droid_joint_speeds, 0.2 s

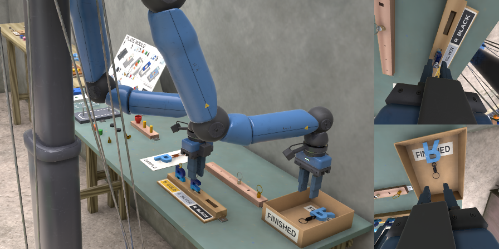R joints 17 16 78 0 -94 -17, 515 -350 118, 0 0 -100, -1 -100 0, 34. L joints -48 1 92 0 -93 -34, 321 -55 87, 0 0 -100, -99 -13 0, 22. Torso joints 830. Base. Camera -550 -1223 860, 53 75 -38, 83 -56 5

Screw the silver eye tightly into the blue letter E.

[0.00, 0.00, 0.00, 0.00, 0.00, 0.00, 0.64, 0.00, 0.00, -0.01, 0.00, 0.00, 2.10, 0.77, 0.000, 0.000, 0.000, 0.00]
